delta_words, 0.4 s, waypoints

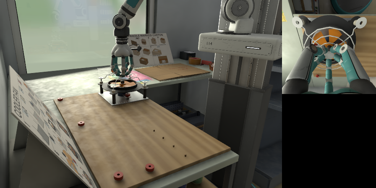R -92 282 1118, 0 100 0, -41 0 -91, 25, tips 0 -19 145, 19 -7 146, 13 17 146, -13 17 146, -19 -6 146. Base. Camera 1243, 0 33 94, 100 -1 0

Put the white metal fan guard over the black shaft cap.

R down 7 close 15t500510495i484507490m489486490r513486490l516505491
